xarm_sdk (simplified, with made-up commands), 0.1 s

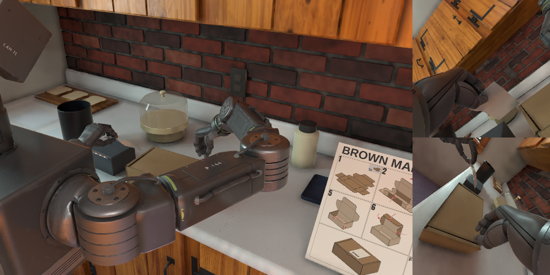R 615 -68 1040, 2 8 -100, 29 95 9, 7, tips 12 29 104, 18 49 105, 3 49 105, -11 50 102, -23 52 91. L 526 203 1071, 86 -8 -50, -50 4 -86, 0, tips 13 -35 104, 18 -44 104, 3 -43 105, -11 -41 101, -23 -40 92. Base. Camera -226 -523 1589, 79 42 -46, 47 -88 0
right.set_servo_cartesian([614.5, -68.4, 1040.0, 175.1, -0.1, 163.0])
right.set_gripper_position(79)
right.move_thumb(12.2, 29.2, 104.3)
right.move_index(18.1, 49.2, 105.0)
right.move_middle(3.5, 49.3, 104.8)
right.move_ring(-10.6, 50.0, 102.4)
right.move_little(-23.3, 51.5, 91.4)
left.set_servo_cartesian([525.9, 202.6, 1071.1, -120.3, -0.2, -95.2])
left.set_gripper_position(0)
left.move_thumb(13.0, -34.6, 103.6)
left.move_index(18.1, -43.8, 104.3)
left.move_middle(3.1, -43.5, 105.1)
left.move_ring(-10.6, -40.9, 101.4)
left.move_little(-23.2, -40.4, 91.8)
base.move(0.0, 0.0, 0.0)

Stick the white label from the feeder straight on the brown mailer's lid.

right.set_servo_cartesian([614.0, -68.6, 1040.0, 175.1, -0.1, 163.0])
right.set_gripper_position(76)
right.move_thumb(12.2, 28.9, 104.4)
right.move_middle(3.5, 48.8, 104.8)
right.move_ring(-10.6, 50.6, 102.3)
right.move_little(-23.3, 51.5, 91.2)
left.set_servo_cartesian([541.0, 143.1, 1072.4, -120.3, -0.2, -94.2])
left.move_thumb(13.6, -42.8, 100.2)
left.move_index(16.8, -39.3, 102.3)
left.move_middle(3.6, -40.6, 103.9)
left.move_ring(-10.7, -41.1, 101.4)
base.move(-0.1, -0.1, 0.0)
